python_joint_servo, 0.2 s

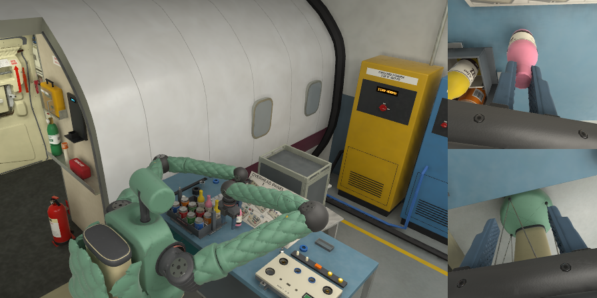R joints 127 38 -111 135 112 -73 88, 501 -65 240, 0 0 -100, 0 -100 0, 60. L joints 89 37 -84 107 90 -95 55, 740 85 157, 0 -1 -100, -25 -97 1, 16. Torso joints 660. Base. Camera -604 -1103 1447, 63 62 -46, 71 -70 3
right.servo_j([2.209, 0.656, -1.936, 2.353, 1.960, -1.271, 1.542])
right.gripper.move(0.060)
left.servo_j([1.553, 0.650, -1.466, 1.871, 1.579, -1.657, 0.963])
left.gripper.move(0.016)
torso.move(0.660)
base.move(0.000, 0.000, 0.000)

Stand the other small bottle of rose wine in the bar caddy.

right.servo_j([2.208, 0.655, -1.937, 2.354, 1.957, -1.269, 1.544])
left.servo_j([1.596, 0.651, -1.432, 1.865, 1.629, -1.703, 0.961])
left.gripper.move(0.000)
torso.move(0.662)
